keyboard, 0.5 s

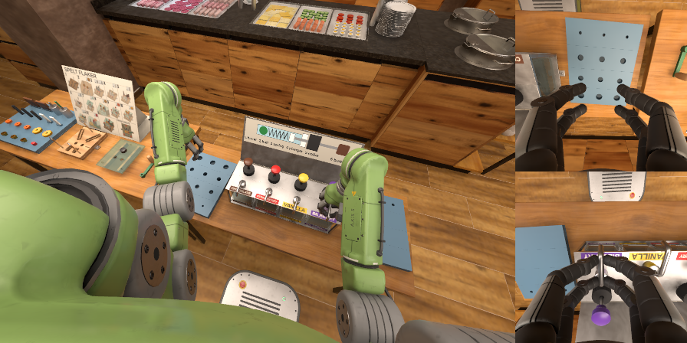R 245 625 253, 0 100 0, -95 0 31, 3, tips 19 -9 146, 18 10 146, -18 10 146, -18 -10 146. L -268 603 482, 0 100 0, -95 0 32, 44, tips 18 30 146, 18 -30 147, -18 -30 147, -18 30 147. Base. Camera 832, 0 84 55, 100 0 0

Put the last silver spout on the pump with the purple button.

R> f13 s1 x3
